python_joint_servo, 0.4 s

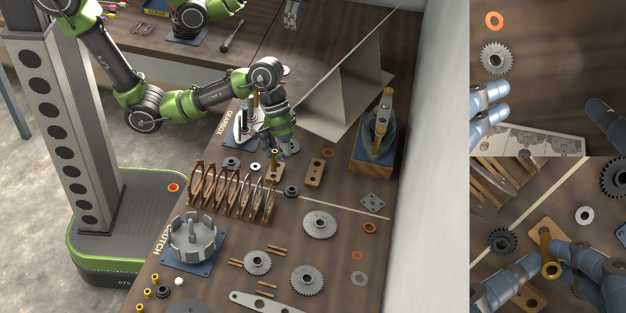R joints 2 16 105 -26 -95 -140, 568 -282 929, -5 6 -100, -63 77 8, 5, tips 0 -13 145, 12 9 146, -12 11 146. L joints 4 26 97 -35 -99 -132, 619 316 978, 0 0 -100, 42 91 0, 67, tips 0 43 145, 12 -42 147, -12 -42 147. Torso joints 624. Base. Camera 548 -1189 1863, -7 69 -72, 100 9 -1
right.servo_j([0.044, 0.273, 1.837, -0.448, -1.651, -2.446])
right.gripper.move(0.005)
right.move_thumb(0.000, -0.013, 0.145)
right.move_index(0.012, 0.009, 0.146)
right.move_middle(-0.012, 0.011, 0.146)
left.servo_j([0.062, 0.458, 1.695, -0.608, -1.735, -2.296])
left.gripper.move(0.067)
left.move_thumb(0.000, 0.043, 0.145)
left.move_index(0.012, -0.042, 0.147)
left.move_middle(-0.012, -0.042, 0.147)
torso.move(0.624)
base.move(0.000, 0.000, 0.000)

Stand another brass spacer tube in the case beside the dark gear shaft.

right.servo_j([-0.041, 0.238, 2.050, -0.392, -1.768, -2.623])
right.gripper.move(0.000)
right.move_thumb(0.000, -0.003, 0.141)
right.move_index(0.012, 0.002, 0.144)
right.move_middle(-0.012, 0.002, 0.143)
left.servo_j([0.063, 0.457, 1.696, -0.608, -1.735, -2.297])
